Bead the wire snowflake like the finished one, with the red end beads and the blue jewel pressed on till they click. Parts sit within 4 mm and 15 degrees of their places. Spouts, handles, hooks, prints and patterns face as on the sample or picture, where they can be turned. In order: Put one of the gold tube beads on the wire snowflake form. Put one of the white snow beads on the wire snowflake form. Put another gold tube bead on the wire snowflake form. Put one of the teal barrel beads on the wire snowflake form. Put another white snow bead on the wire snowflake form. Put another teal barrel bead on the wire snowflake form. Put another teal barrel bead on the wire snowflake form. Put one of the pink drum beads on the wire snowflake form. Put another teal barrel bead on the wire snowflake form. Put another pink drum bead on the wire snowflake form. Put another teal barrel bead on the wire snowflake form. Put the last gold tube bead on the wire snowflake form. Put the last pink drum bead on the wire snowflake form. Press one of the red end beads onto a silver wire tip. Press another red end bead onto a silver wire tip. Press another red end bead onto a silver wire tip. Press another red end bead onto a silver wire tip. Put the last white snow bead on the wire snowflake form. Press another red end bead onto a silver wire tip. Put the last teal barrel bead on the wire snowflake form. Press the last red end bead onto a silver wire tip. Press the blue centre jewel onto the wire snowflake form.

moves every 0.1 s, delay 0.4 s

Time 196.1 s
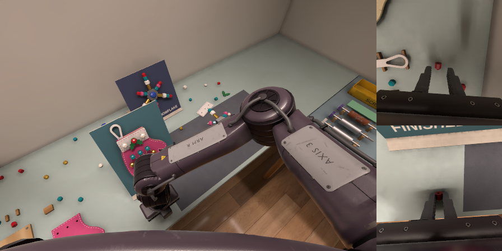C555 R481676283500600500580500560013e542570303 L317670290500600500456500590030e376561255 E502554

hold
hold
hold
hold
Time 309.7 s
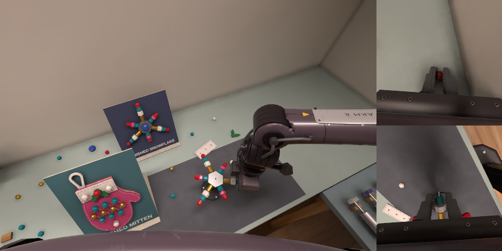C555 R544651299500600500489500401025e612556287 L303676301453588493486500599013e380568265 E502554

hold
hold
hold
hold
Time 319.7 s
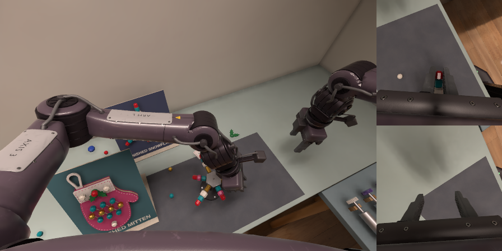C555 R598647334500600500489500401060e622548270 L547650298549587495489500401013e437577305 E502554

hold
hold
hold
L500500499
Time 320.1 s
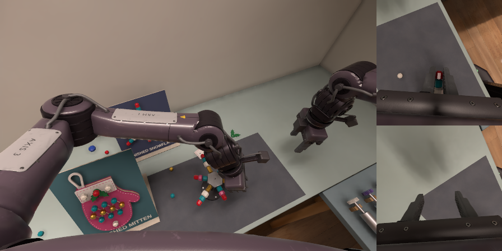C555 R599647334500600500489500401060e623548270 L548650298548588495489500401013e441577305 E502554

L499500500500500500510
hold
hold
hold
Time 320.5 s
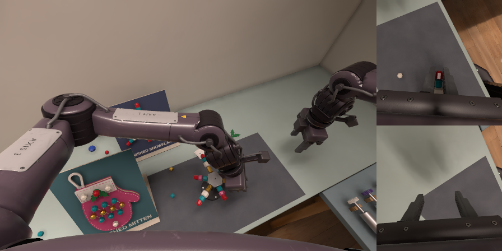C555 R599647334500600500489500401060e624548270 L548650298547588495489500401013e442577306 E502554

hold
hold
hold
hold
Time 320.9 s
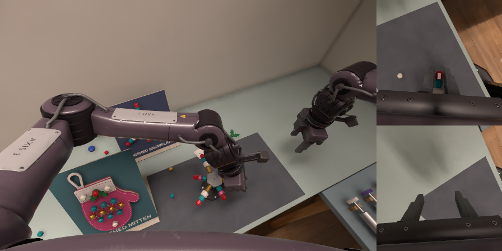C555 R599647334500600500489500401060e623548270 L548650298547588495489500401023e441577306 E502554

hold
hold
L499500499
hold
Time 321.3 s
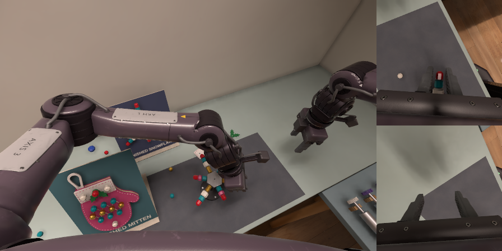C555 R599647334500600500489500401060e623548270 L548650298547588495489500401023e441577305 E502554

hold
hold
hold
hold
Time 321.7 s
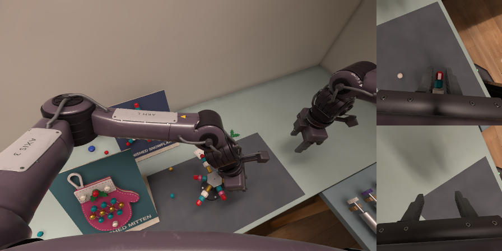C555 R599647334500600500489500401060e623548270 L548650298547588495489500401023e441577305 E502554

hold
hold
hold
L498498499
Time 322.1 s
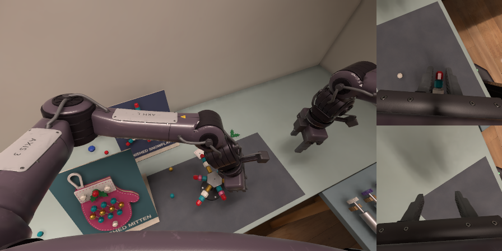C555 R599647334500600500489500401060e623548270 L548650298547588495489500401023e441577305 E502554

L497496499500499500500
L494492501500496500500
L485486505500489502500
L475482508500482505519
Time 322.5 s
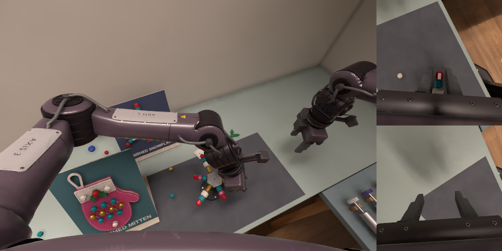C555 R599647334500600500489500401060e623548270 L548650298547588495489500401023e441577305 E502554

L466480511500475507500
L461479513499469508500
L458480514498466508500e493477505
L456482514497465508500e494461508
